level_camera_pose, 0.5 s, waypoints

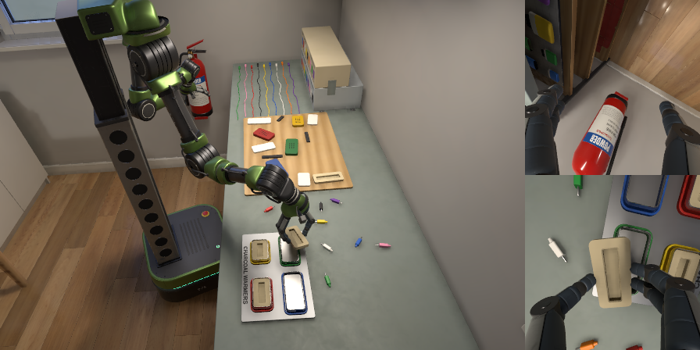R 60 893 701, 2 98 -21, -95 -5 -32, 44, tips 0 -30 145, 12 31 146, -12 31 146. L -429 947 1724, 18 88 45, -89 33 -30, 126, tips 0 75 145, 12 -74 147, -12 -74 147. Base. Camera 1813, -4 67 75, 100 6 0
R515723425502598479405495468044t500500500i500500500m500500500 L393737681518588545411533470126t500500500i500500500m500500500 B500500500

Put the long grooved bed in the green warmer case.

R513725425500600499400500495029t500511498i500490498m500490498
